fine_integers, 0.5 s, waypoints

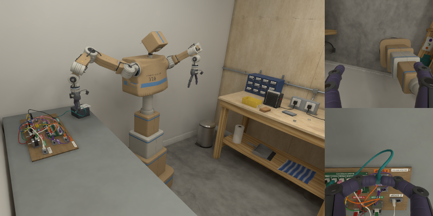R -61 -676 203, -1 2 -100, 95 -33 -1, 4, tips 0 -12 129, 0 9 130. L 313 262 295, 0 0 -100, 0 -100 0, 126, tips 0 75 146, 0 -74 147. Base. Camera 1184 -1415 814, -54 75 -38, 80 60 6
-6064,-67629,20284,-25403,-18094,-140,441,0,-1191,12943,0,910,13032,31263,26216,29461,31415,23,-28,12610,0,7456,14602,0,-7402,14656,0,0,0

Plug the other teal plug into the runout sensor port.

-6386,-67612,21297,-26553,-16653,14,0,0,366,11894,0,-1530,11176,31286,26199,29461,31417,23,-24,12610,0,7456,14602,0,-7402,14657,-1,2,3
